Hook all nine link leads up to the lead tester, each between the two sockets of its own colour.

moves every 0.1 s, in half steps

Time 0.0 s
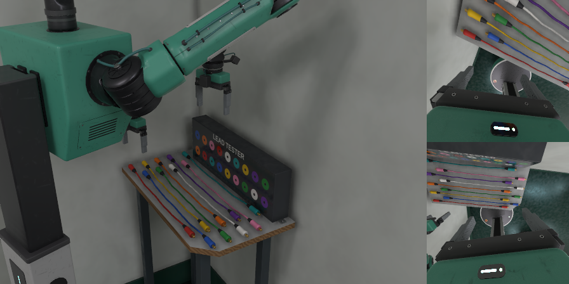C525 R499631597499600500572501431110e535529525 L423689651500600500572500430110e334660634

R499498497 L499498497
B500498496
B500493485
B500486470
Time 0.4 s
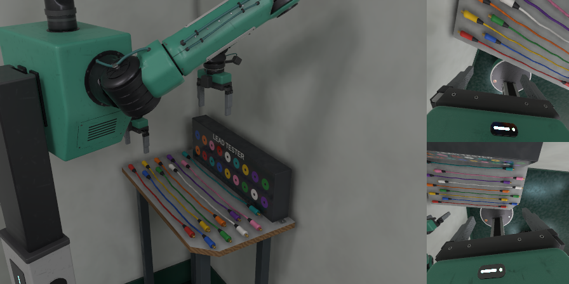C525 R501630594499600499570500429110e536529522 L427689650500600500570500428110e337660634

B499480456
B499474444
B499470434
B498468429
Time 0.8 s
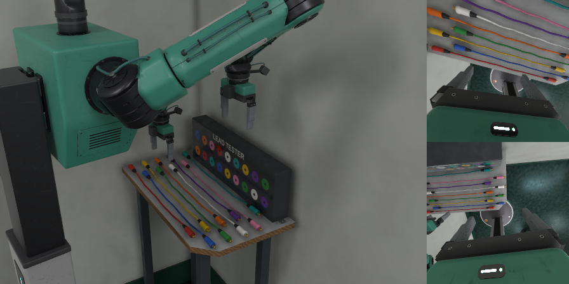C525 R519631565499600500557501418110e540529492 L456689633500600500556500417110e362660634

B498467426
B498468428
B498470432
B498473441
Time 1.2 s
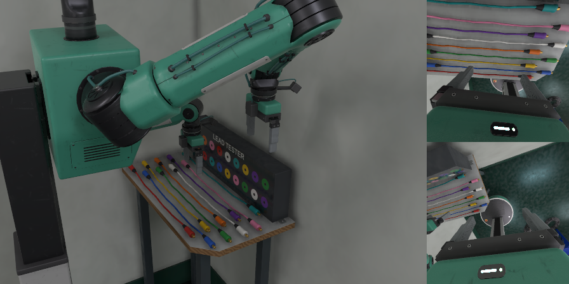C525 R533631529499600500539501408110e538529453 L484689608500600500538500408110e393660629

B499478452
B500484465
B500491479
hold
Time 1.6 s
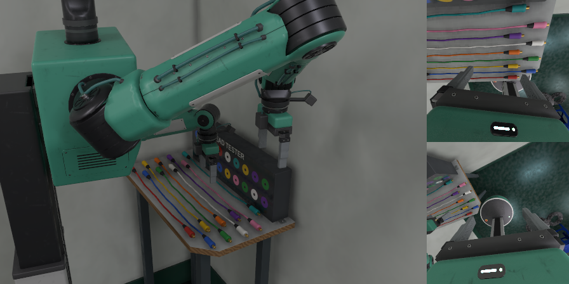C525 R536631512499600501530501405110e534529432 L495689595500600501530501405110e409660623

hold
hold
hold
hold
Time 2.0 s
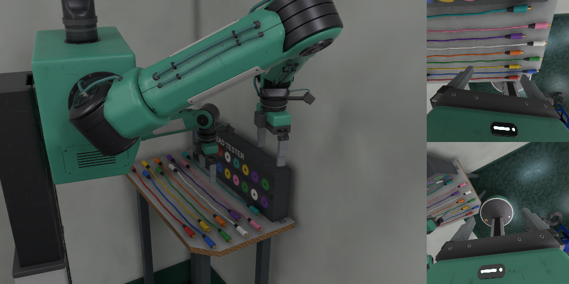C525 R536630513499600500530500405110e534529432 L495689597500600500530500405110e409660623

hold
hold
hold
hold
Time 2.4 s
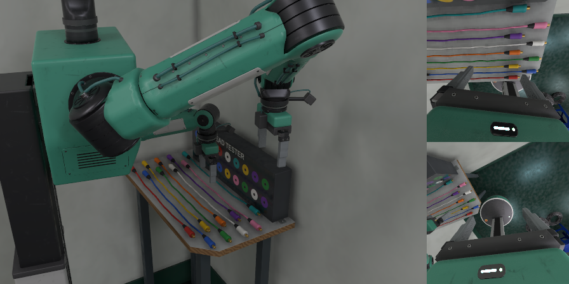C525 R536630513499600500530501405110e534529432 L495689596500600500530500405110e409660623

L497496510502498492460e492486520
L495492522507494483460e473470540
L490484545513488471460e440462544
L486478565519484458480
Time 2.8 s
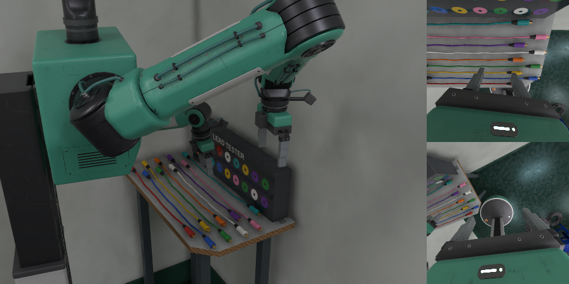C525 R536631513499600500530501405110e534529432 L494687603516598508536502407060e402655629

L481470580522482450500e386464517
L478464592522480448500e376458508
L472462602521482452500e379444511
L471460606519486460500e393436513
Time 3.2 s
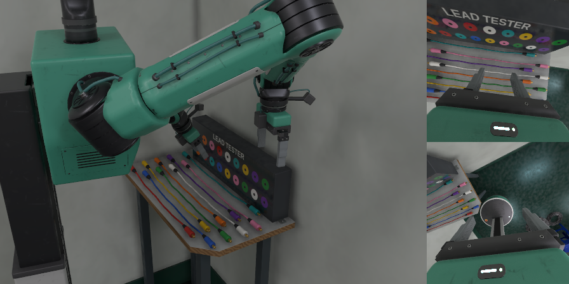C525 R536630513499600500530501405110e534529432 L489680623546585526548500413060e377645633

L476468585512492476500
L483478553505496489500
L492490525
L496496505
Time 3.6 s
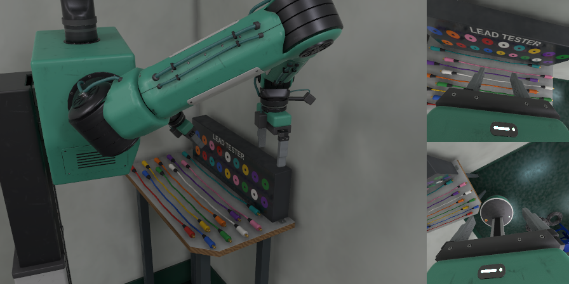C525 R536630513499600500530501405110e534529432 L486676634552580530551500414060e366636635

hold
L497498497
hold
hold
L497498497
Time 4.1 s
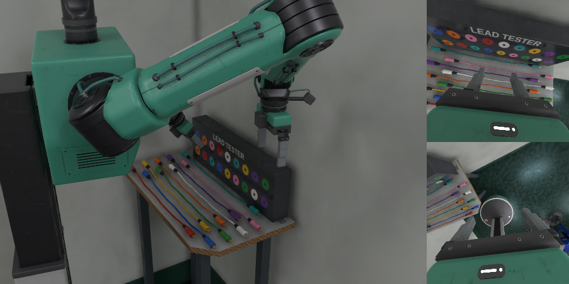C525 R536630513499600500530500405110e534529432 L486676634552580530551500414060e366636635

hold
L497496495
hold
hold
hold
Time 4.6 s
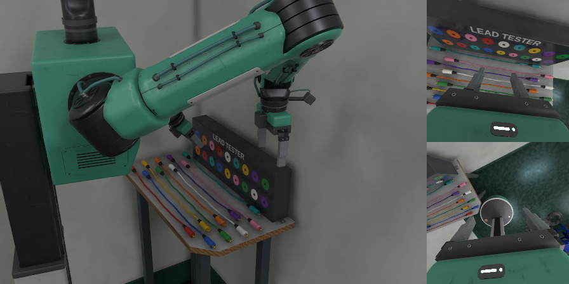C525 R536630513499600500530501405110e534529432 L486676633552580530551500414060e365636634

L493506515500494500484
L489516536498486499500
L479532567494476498500
L471544594490468499500
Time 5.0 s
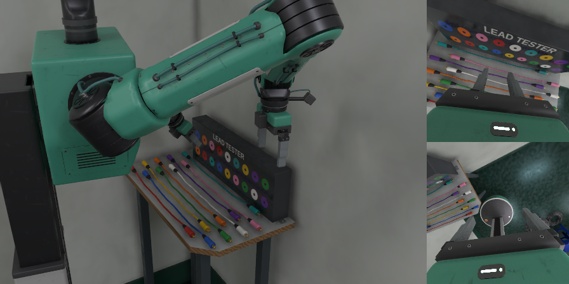C525 R536630513499600500530501405110e534529432 L484680641549580534559498419044e364637633

L467552607488462498500
L467552613490460499500e502514488
L467554613490460499500e509516492
L467552613490460499500e519520493
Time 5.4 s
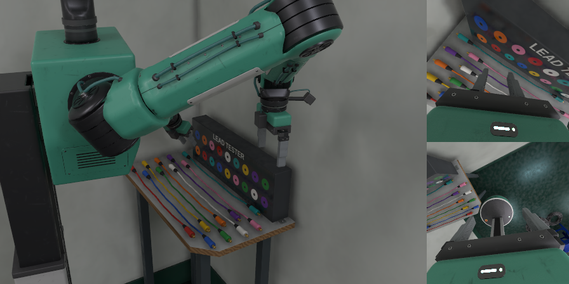C525 R536630513499600500530501405110e534529432 L476693668538584539581490442044e363639630

L467554611490460499500e527524494
L467554611490458497500e534524498
L467554611490458497500
L467552611490460499500
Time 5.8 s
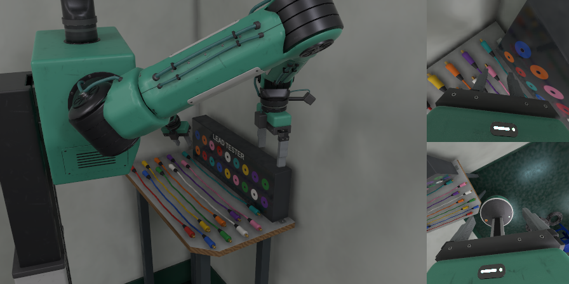C525 R536630513499600500530501405110e534529432 L469705693527586542594485470044e369644629

L472550609490460499500
L481546601490464499500
L491534577494472500500
L497518549496482499500
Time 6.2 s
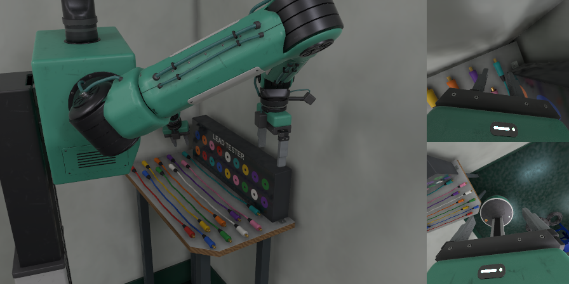C525 R536631513499600500530500405110e534529432 L466715712518589541598483494044e382648632

L500506521498490499500
hold
L499496497502500501500
hold
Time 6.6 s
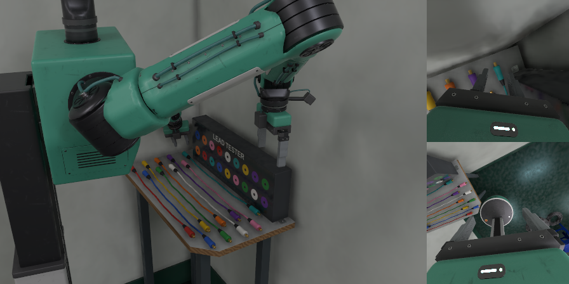C525 R536630513499600500530501405110e534529432 L466715714517589542598483497044e385648633

L500500500
L509518505
L516538509
L514548509502502501500
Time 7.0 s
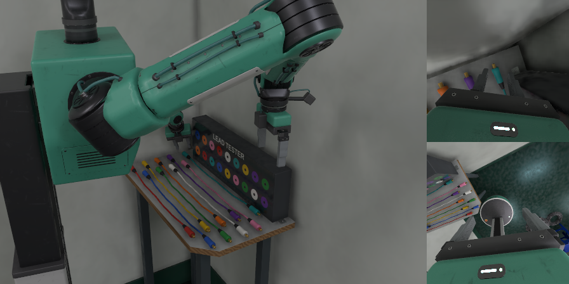C525 R536630513499600500530500405110e534529432 L468720716517589542598483497044e389650633

L506546502
L503544499
L503530499
L503516497
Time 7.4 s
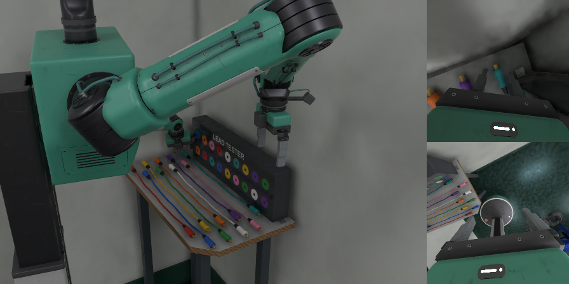C525 R536630513499600500530501405110e534529432 L468728716519589542598481496044e393652631

L501508496499498504460
L503500499499500504460
L503500499499500504460
L503500499501500504477
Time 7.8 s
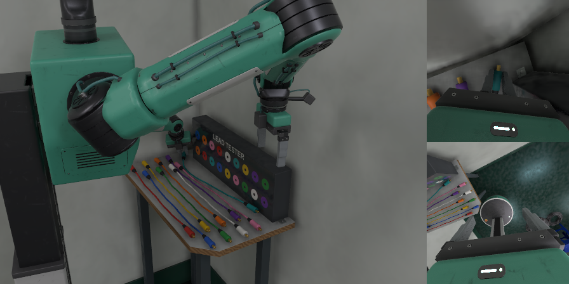C525 R536630513499600500530501405110e534529432 L468729716519589542598481496019e394652631

hold
hold
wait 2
L496484492501508504500
L491466482502518507500
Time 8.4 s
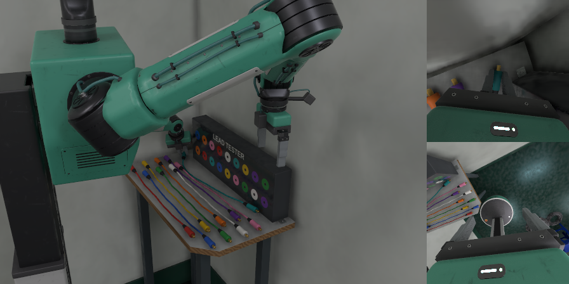C525 R536631513499600500530500405110e534529432 L468728716519589542598482494019e392652631

L498448460504534508500e441470515
L509444432504546508500e435464515
L528458404504556508500e446470511
L544476386504560508500e467478506
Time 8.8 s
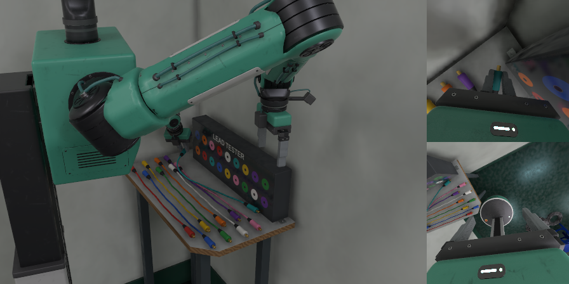C525 R536630513499600500530501405110e534529432 L471719703526589538592489463019e380646633

L552488380503560509500
L557490384503560509500
L559490391503560509500
L558490403504556508500
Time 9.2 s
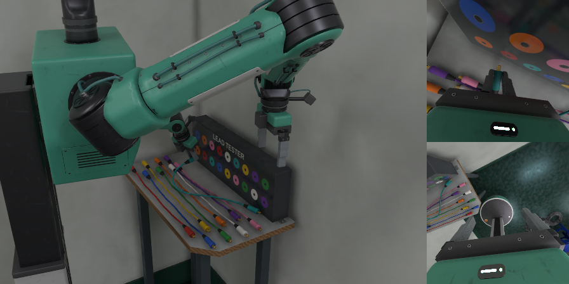C525 R536631513499600500530500405110e534529432 L482717679534590528568497427019e378643635

L548492427503544505500
L535496456501530504500
L519496481501514503500
hold
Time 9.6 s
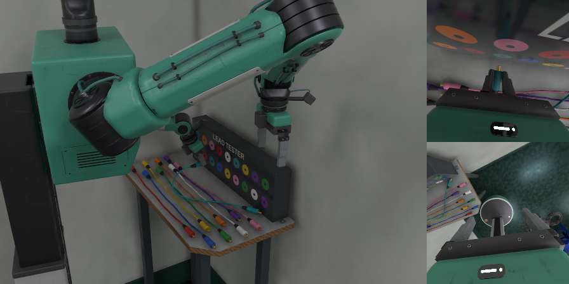C525 R536630513499600500530500405110e534529432 L490716669536591521550501413019e382642638

hold
hold
hold
hold
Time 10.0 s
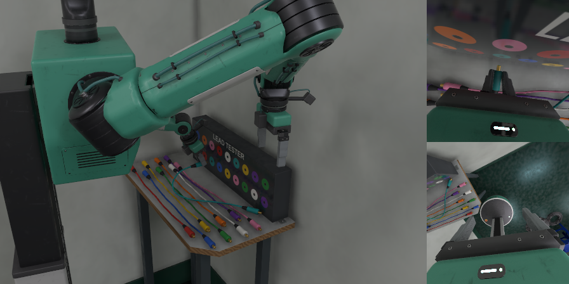C525 R536630513499600500530500405110e534529432 L490716669536591522550501413019e382642638

L501496498
hold
hold
hold
L503498499
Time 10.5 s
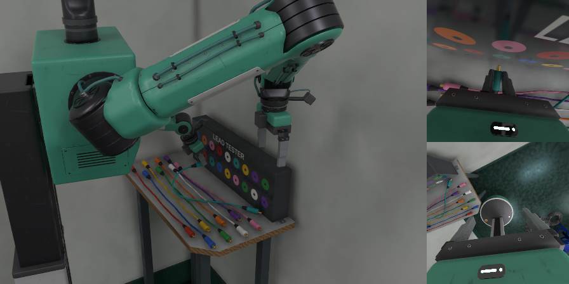C525 R536630513499600500530500405110e534529432 L491716669536591522550501413019e382642638

L508498500498502499500
L515498505
L521496507
L521496507
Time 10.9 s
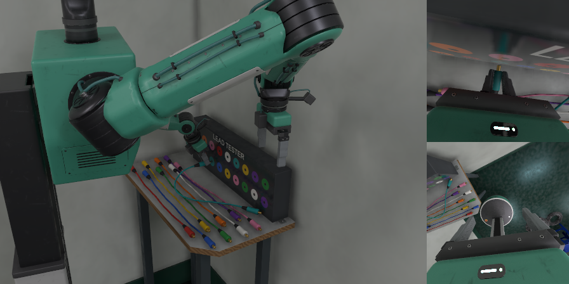C525 R536630513499600500530500405110e534529432 L494716670537591520549500413019e385643638

L519496508
L519496508501502498500
L520496508
L524496512
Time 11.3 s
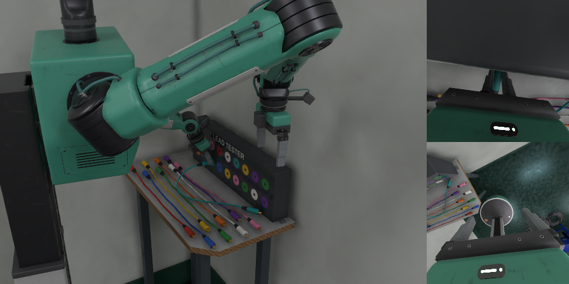C525 R535630513499600500530501405110e534529432 L497716672536591520548500412018e389644638

L522496509
L522496511
hold
hold
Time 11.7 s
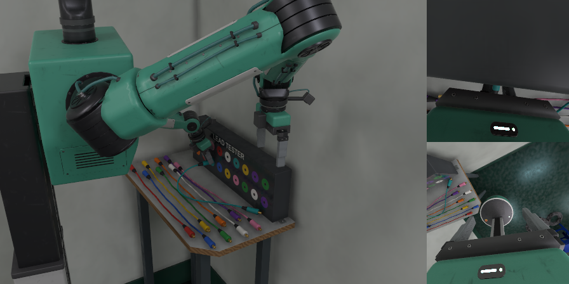C525 R535630513499600500530501405110e534529432 L498716672535592519548500413018e391644639

hold
L511496504
L508496500
L503496499
L499496496501500496500
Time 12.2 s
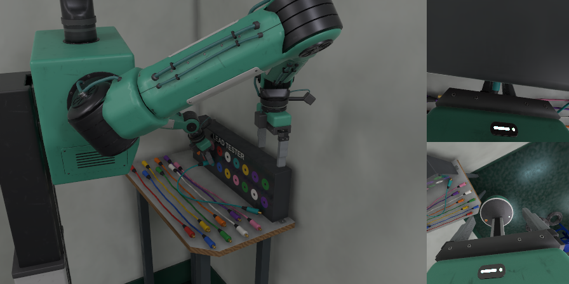C525 R536631513499600500530500405110e534529432 L498716672536591520549500413018e390644639

L499496496
hold
hold
L499496496501500498512
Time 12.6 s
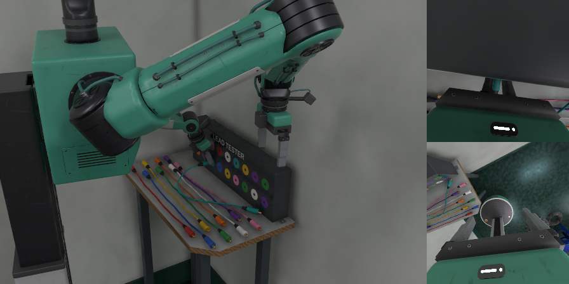C525 R536630513499600500530500405110e534529432 L498716672536591520549500413018e389644638

hold
hold
hold
L495488496
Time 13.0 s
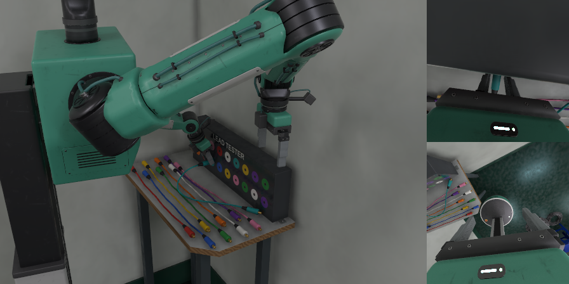C525 R536630513499600500530501405110e534529432 L498716672537591521549500413030e389644638

L489470496
L486444485500502500500
L485422466500506500500
L500424433503516499500
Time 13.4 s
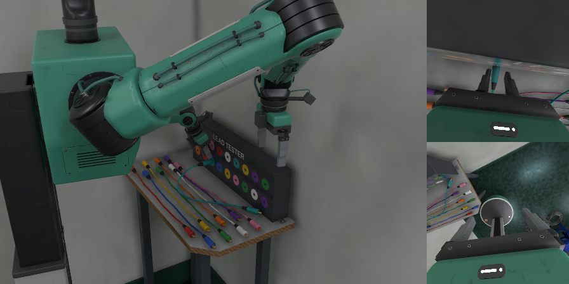C525 R536630513499600500530500405110e534529432 L496708670537591520548500412030e384639641

L527440401504526495500
L548458381504530495500
L559470378504532495500
L563474379504534495500
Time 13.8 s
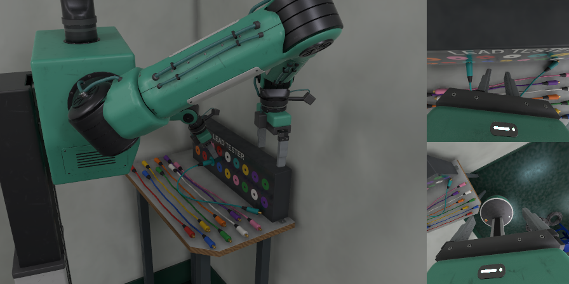C525 R536630513499600500530500405110e534529432 L504696646544589514528502404030e386640641

L563476379504536495500
L565480380504536495500
L565484378504536495500
L563504379502536494500
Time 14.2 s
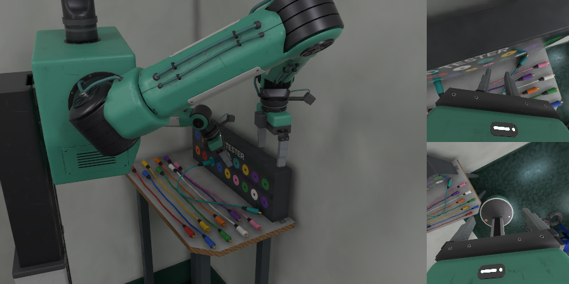C525 R536630513499600500530500405110e534529432 L518692621549587505502504400030e399648637

L557536386504538495500
L547570402504536495500
L537594428504534495500
L525592453502526494500
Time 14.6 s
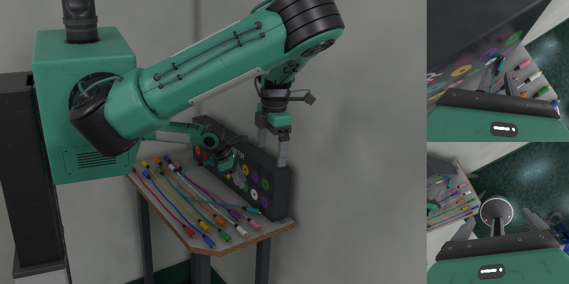C525 R536631513499600500530501405110e534529432 L528703602552585495479507402030e410656629

L520566475501518496500
L512538489501510498500
hold
hold
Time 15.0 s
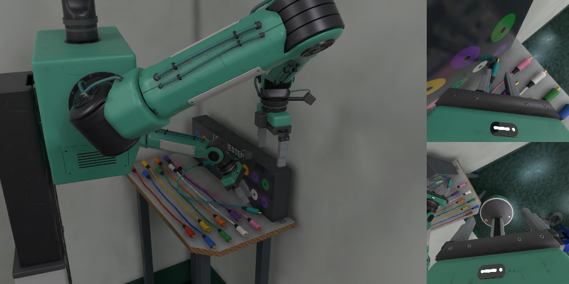C525 R536630513499600500530501405110e534529432 L532716597553584490468508406030e413658626

L497498501
hold
L506510502
L517530507
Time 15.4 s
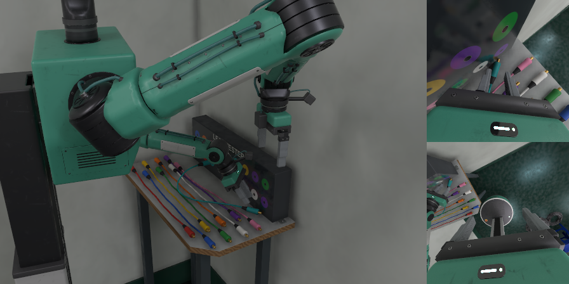C525 R536630513499600500530501405110e534529432 L533716597553584490468508406030e414658625

L518544510
L509548505
L500544500502500501500
L498534499
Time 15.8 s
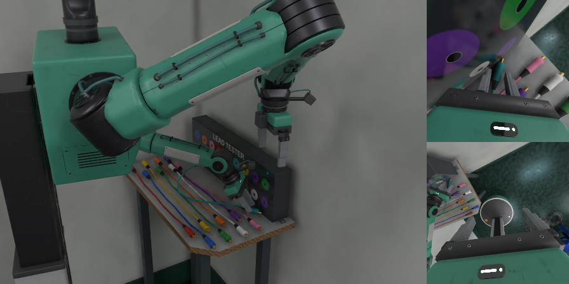C525 R536631513499600500530501405110e534529432 L535727599552585490468509406030e417660622

L498522499
L498510499500500500500
hold
hold
L498498499500500500470
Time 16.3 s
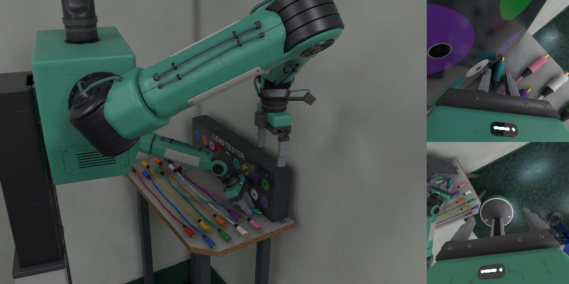C525 R536630513499600500530501405110e534529432 L535729599552585490468509406030e417661621

hold
hold
L501498503
hold
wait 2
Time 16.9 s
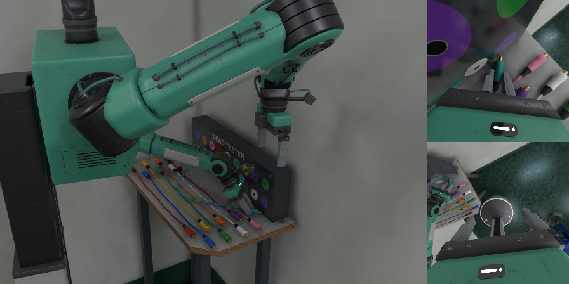C525 R536630513499600500530501405110e534529432 L535730599552585489467508406018e417661622

L494488505500494500500
L486478506500488500500
L472464508498482499500
L459452510498476499500
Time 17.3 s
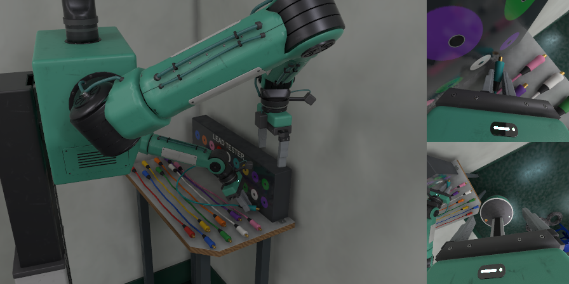C525 R536631513499600500530501405110e534529432 L532726600553585493475508404018e413661622

L442432524496462499500
L430416537496450499500
L433406554496444499500
L443404568494442500500
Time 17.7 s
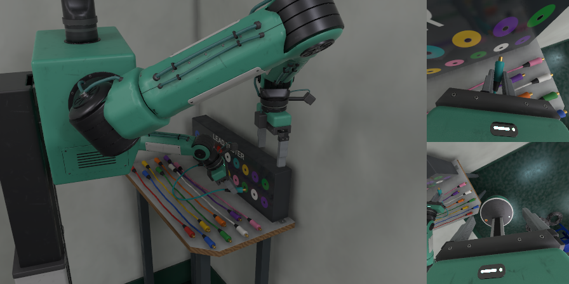C525 R536630513499600500530501405110e534529432 L521712606554584505502505400018e398660621

L459418579494442500500
L471440581496444501500
L479476567497456501500
L486504546498472499500
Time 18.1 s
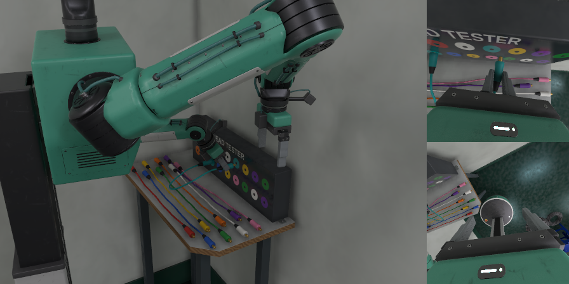C525 R536631513499600500530501405110e534529432 L512697623547585524544501410018e393660620

L493510523500486500500
L496502505
hold
L499500497
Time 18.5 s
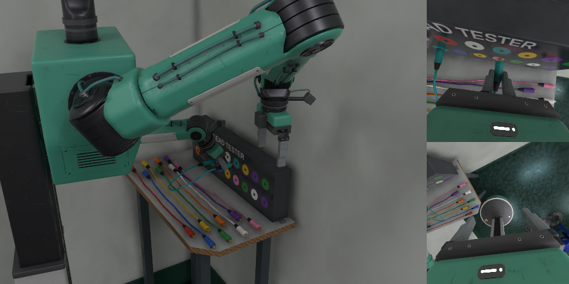C525 R536630513499600500530501405110e534529432 L511698626546585527550501413018e393661619

hold
hold
L502498501
L506498502500498500500
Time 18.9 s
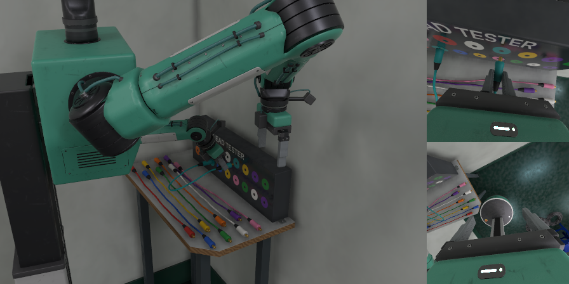C525 R536630513499600500530501405110e534529432 L511699627545585527550501413018e393661619

L509498505
L513498506498496499500
L514498509
L516498509
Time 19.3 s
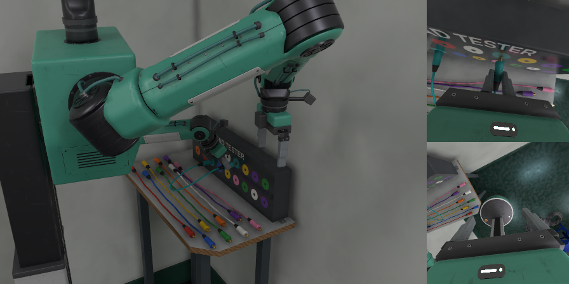C525 R536630513499600500530501405110e534529432 L514699628545585527552500414018e396662618

L518498510
L521498513
L519498512
L519498512
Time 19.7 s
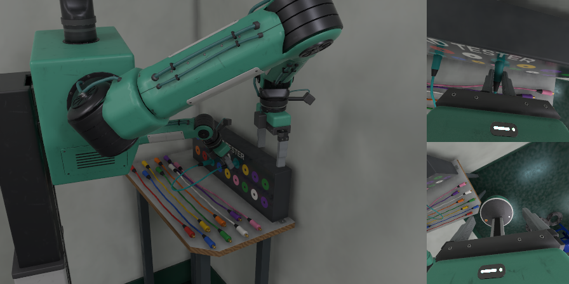C525 R536630512499600500530501405110e534529432 L517698630544586526552500414018e400662619

L514500509503500499500
hold
hold
L508500507
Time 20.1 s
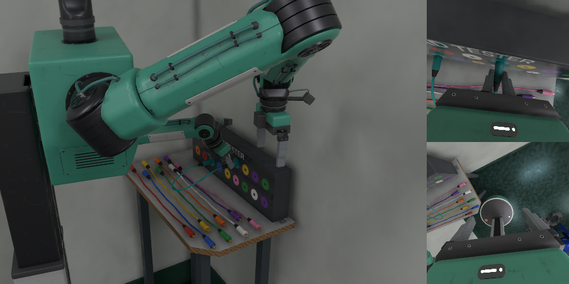C525 R535630512499600500530501405110e534529432 L517698630544586526551500414018e400662619

L505500504
L499500502
L496498499
hold
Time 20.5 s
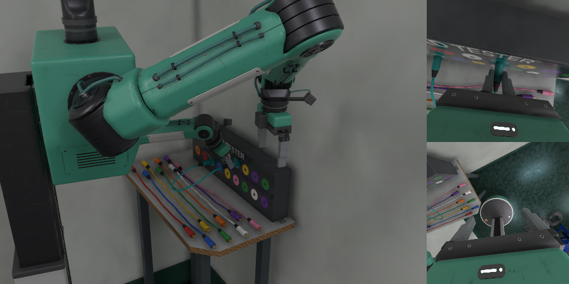C525 R536631513499600500530501405110e534529432 L517699630545585527551500414018e399662619

hold
hold
L498498499501500498512
hold
